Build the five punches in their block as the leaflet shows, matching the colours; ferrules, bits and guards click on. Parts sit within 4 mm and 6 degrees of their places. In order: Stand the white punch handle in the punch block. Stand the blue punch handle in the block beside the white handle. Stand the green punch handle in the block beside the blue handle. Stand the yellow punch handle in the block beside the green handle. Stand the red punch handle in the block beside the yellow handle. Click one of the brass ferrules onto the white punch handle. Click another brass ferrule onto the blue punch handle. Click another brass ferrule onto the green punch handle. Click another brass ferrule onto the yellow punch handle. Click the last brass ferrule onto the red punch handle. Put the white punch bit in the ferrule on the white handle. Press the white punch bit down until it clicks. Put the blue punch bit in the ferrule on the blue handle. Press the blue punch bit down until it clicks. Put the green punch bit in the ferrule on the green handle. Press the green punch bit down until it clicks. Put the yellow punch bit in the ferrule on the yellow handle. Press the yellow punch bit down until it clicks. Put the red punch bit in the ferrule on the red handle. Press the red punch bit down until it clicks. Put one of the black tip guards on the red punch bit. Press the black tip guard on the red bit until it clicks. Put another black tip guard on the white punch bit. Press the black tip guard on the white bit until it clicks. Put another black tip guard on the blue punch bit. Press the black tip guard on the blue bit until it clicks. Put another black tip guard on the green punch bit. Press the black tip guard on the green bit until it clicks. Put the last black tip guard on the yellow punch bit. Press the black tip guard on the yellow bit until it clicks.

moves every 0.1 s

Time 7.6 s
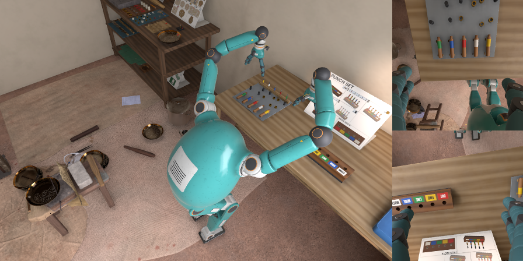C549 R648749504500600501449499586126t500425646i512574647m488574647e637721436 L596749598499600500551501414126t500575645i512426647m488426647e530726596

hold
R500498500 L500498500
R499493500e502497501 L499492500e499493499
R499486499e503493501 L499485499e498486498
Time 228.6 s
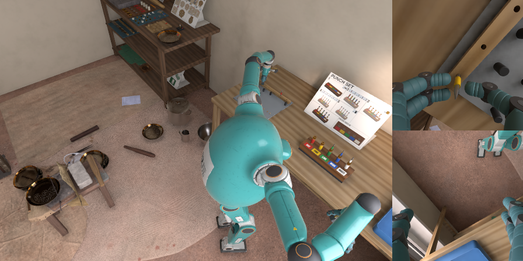C549 R646766352501600501493499600126t500425646i512574647m488574647e584714310 L630817648501600505469505405017t500518630i512483630m488483631e588734587

Li500505500m500505500
Lt500494499i500505500m500505500
Lt500496500i500505500m500505500
Lt500497500i500505500m500505500
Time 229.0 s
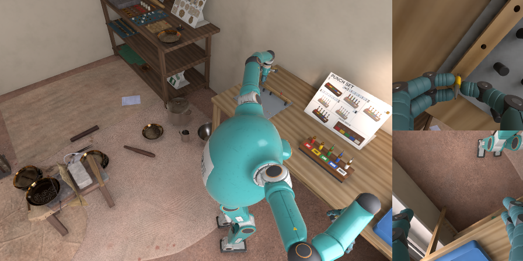C549 R646766352501600501493499600126t500425646i512574647m488574647e584714310 L630817648501600505469505405005t500511630i512489631m488489631e588733587

Lt500497500i500505500m500505500
Lt500502500i500500499m500505500
Lt500499498i500502499m500501499
Lt500496496i500504497m500502497
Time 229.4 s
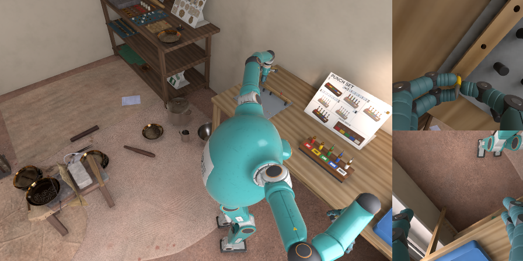C549 R646766352501600501493499600126t500425646i512574647m488574647e584714310 L630816648501600505469505405002t500511630i512490631m488494631e588733587

Lt500492495i500506497m500504497
L500499500i500507496
L500496500t500495498i500506498m500501500
L500492500t500497499i500505498m500498501
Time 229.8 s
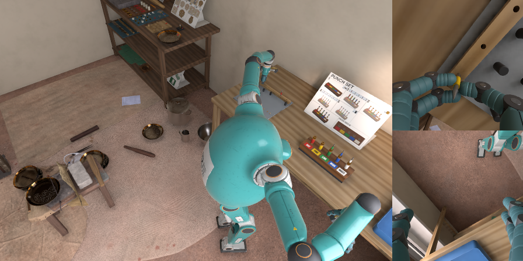C549 R646766352501600501493499600126t500425646i512574647m488574647e584714310 L630816648501600505469505405000t500509629i512490631m488497628e588733587

L500486500
L500481500
L500479499m500500501
L500480499
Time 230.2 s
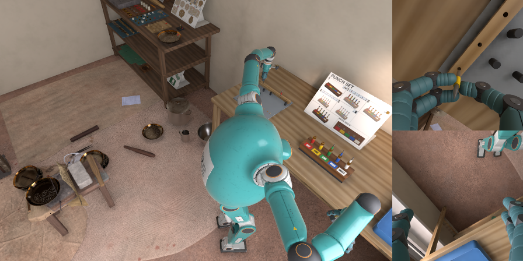C549 R646766352501600501493499600126t500425646i512574647m488574647e584714310 L629809648501600505469505405000t500509630i512490631m488495629e586729587

L500487500
hold
hold
L501490497
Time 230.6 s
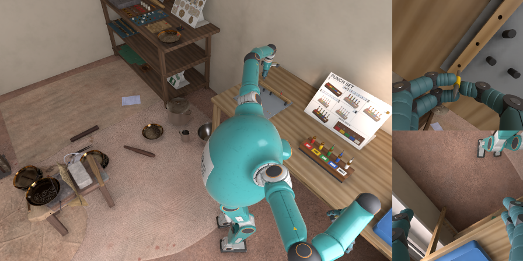C549 R646766352500600501493499600126t500425646i512574647m488574647e584714310 L629805648501600505469505405000t500509630i512490631m488495630e586727586

L503480492
L507476480
L511477467
L515482458
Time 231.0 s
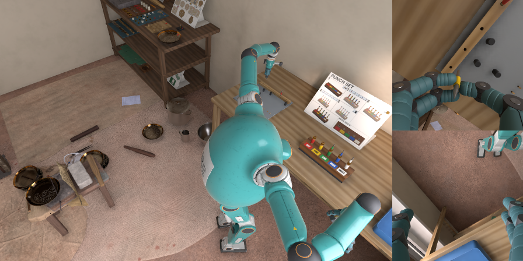C549 R646766352501600501493499600126t500425646i512574647m488574647e584714310 L632797641501600505469505405000t500509630i512490631m488495630e579718586

L517488452t500496498i500507497m500501499
L518491450499501500500i500506497
L518491450
L518491450
